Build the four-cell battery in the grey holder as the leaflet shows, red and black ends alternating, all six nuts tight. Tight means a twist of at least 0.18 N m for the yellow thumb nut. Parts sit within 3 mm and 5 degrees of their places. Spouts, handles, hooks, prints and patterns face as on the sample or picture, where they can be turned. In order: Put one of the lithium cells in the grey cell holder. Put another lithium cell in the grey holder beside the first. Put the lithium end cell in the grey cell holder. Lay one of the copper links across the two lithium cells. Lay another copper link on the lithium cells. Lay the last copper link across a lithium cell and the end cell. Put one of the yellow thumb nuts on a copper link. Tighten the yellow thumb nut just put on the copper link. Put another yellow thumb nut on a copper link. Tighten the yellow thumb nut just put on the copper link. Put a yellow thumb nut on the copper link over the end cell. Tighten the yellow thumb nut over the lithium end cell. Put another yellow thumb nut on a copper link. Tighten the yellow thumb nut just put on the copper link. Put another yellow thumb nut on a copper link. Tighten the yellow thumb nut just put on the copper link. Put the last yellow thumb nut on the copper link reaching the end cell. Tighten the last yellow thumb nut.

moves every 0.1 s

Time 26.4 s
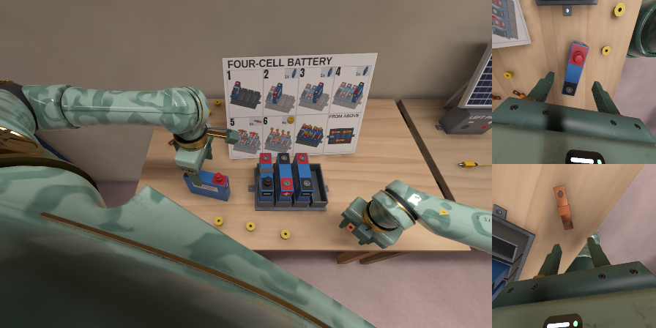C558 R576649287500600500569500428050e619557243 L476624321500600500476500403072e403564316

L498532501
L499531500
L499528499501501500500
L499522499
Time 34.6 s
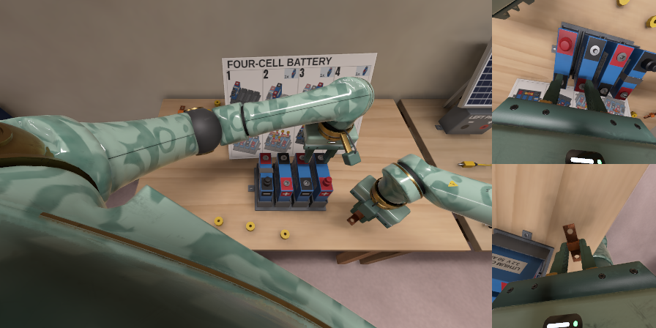C558 R579640298500600500554500416022e618552247 L549621331501600504400501500051e478581321

R455448507500524501500 L440496529506501500500
R450453511500524501500 L437500530508502500500e439505508
R447459517500523500500 L436502531509502500500e439505501
R446469525500521500500 L437504530509502501500e439503497
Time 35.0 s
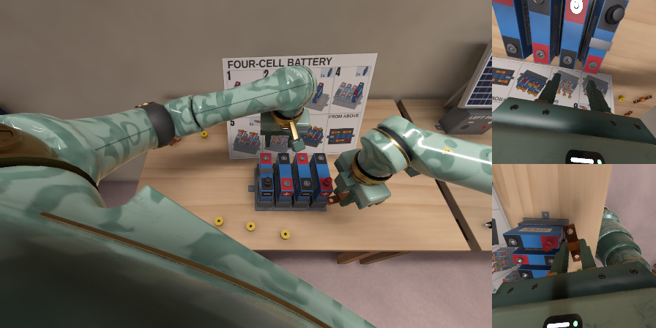C558 R559620302500600500522500402022e611545257 L523620343503599516400502503050e452583325

R449480530500518500500 L436504531510502501500e439500493
R457496529500512501500 L437504531511502500500
R469508522501507501500 L438504530512502500500
R484516512501504500500 L438504530512501501500
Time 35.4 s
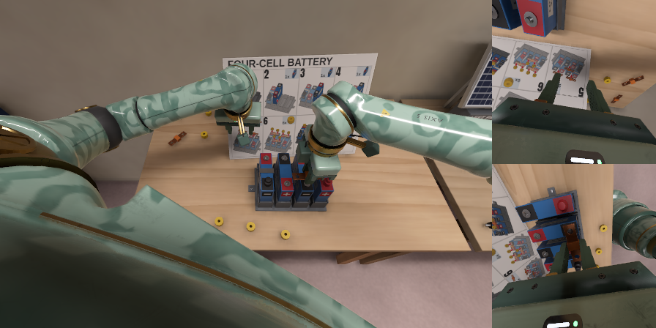C559 R540617314500600500502500400022e595546269 L497622356503595531400502506050e426580320

R494516505 L438504531512501501500
R499510502 L439504532511501500500
L439505533510501500500
L440505535510501500500
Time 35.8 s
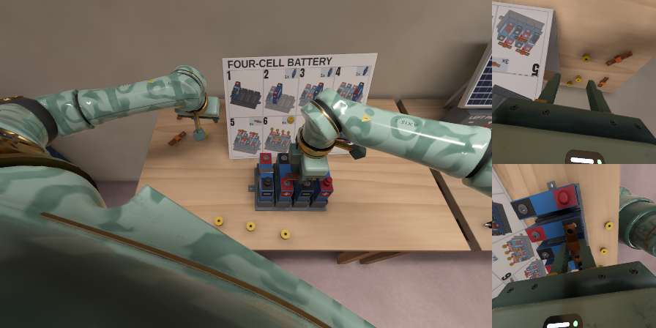C559 R539621316500600500500500400022e592549270 L470624370503589546400500507050e403568314

L442506535509500499500
L442506535507500499500
L445506533505500499500
L453506528
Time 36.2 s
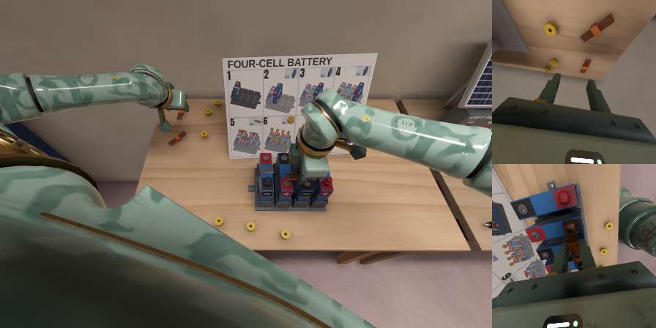C559 R539621316500600500501500400022e592549270 L445627386504584555400500508050e393554310

L466510524502499500500
L483519522
L495531522e518538502
L502541526
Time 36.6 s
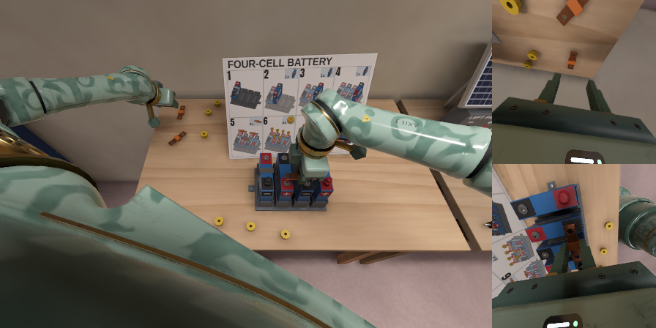C558 R539621316500600500501500400022e592549270 L435635396504583556400500507050e396561311

L504543526
L505532520
L504520512500500500500
hold
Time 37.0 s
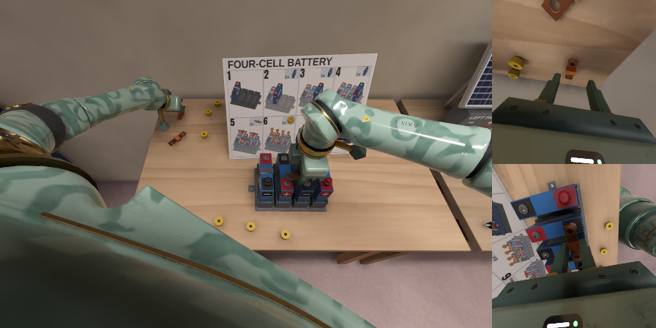C559 R539622316500600500501500400022e592549270 L436650405504583556400500507050e408574314

L503502500
hold
hold
hold
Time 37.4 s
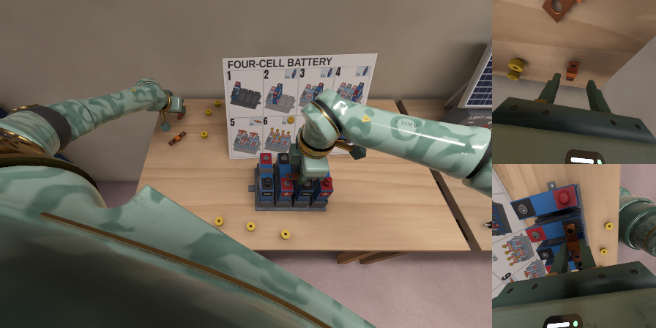C559 R539622316500600500501500400022e592549270 L437650406504583556400500507050e409574314

R499507498 L503506505500499500500
R498514498 L506512511
R498515499 L505515512499499500500
R499512499500501500500 L502513509
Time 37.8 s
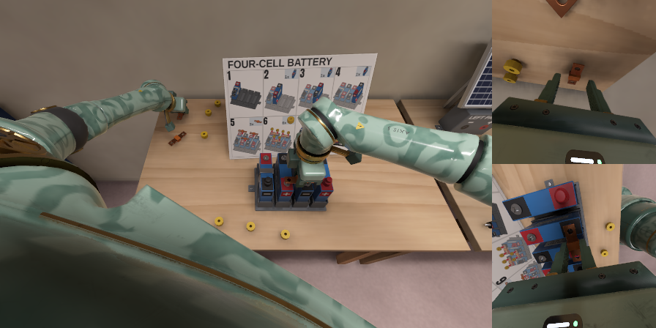C559 R538626315500600500501500400022e591552270 L438655410503583556400500506050e416578317

R499511499 L501508505
R499509499 L500502501
hold
R500501499
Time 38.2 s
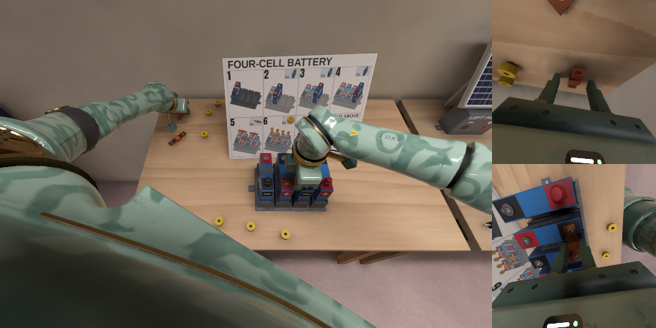C559 R538630315500600500500500400022e590554270 L438657411503583555400500506050e419579318

hold
L500499500501500500460
L500499500500500500460
L500499500500500500460
L500499500500500500478
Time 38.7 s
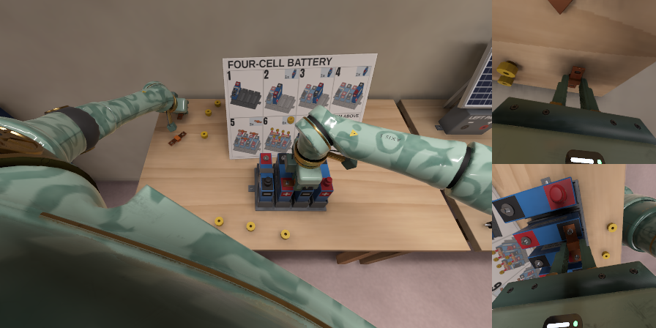C559 R538630315500600500500500400022e590554270 L438657411503583556400500506021e419579318

L500500499
hold
hold
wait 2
R500500500500500500510
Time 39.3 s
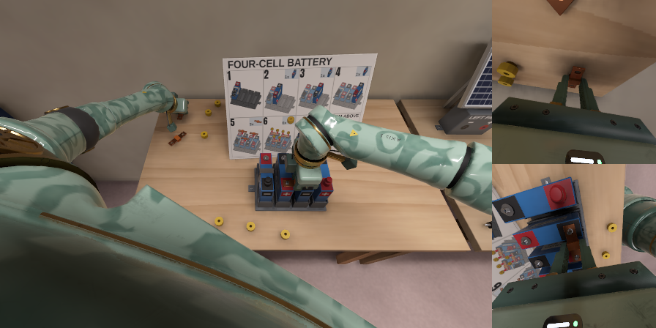C559 R538630315500600500500500400024e590554270 L438657411503583556400500506021e419579318

hold
hold
hold
R501494499 L500494497
R502483498e506493499 L499483493
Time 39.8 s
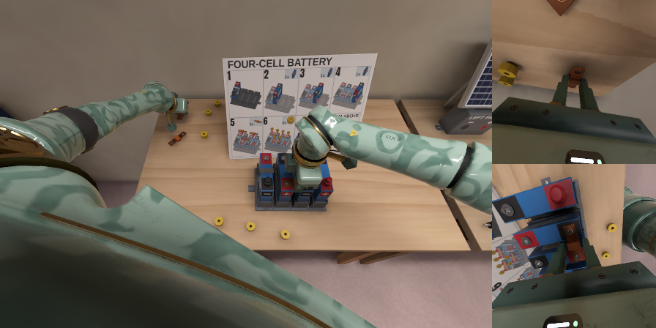C559 R538629315500600500500500400032e591554270 L438656410503583556400500505021e417578317

R510475493500500500520 L498470484
R523473486 L498458473500500499500
R538475478500499500500 L498451466
R549480470 L499450465
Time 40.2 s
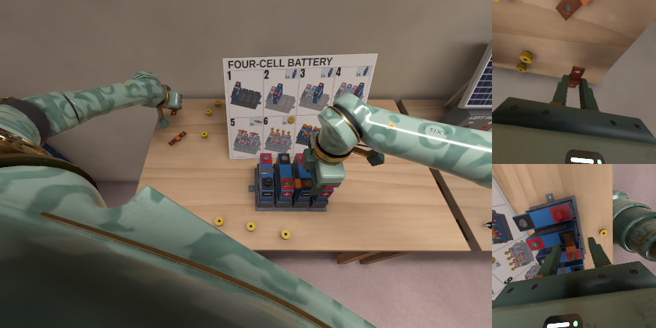C559 R548619310500600501501501400052e602547265 L437640400503583556400500505021e401567312

R555486466 L504459470500499499500
R557489465499499500500 L511474476499495497500
R558491465e541490450 L523485478498489494500
R557492465499499500500 L538491476496483492500
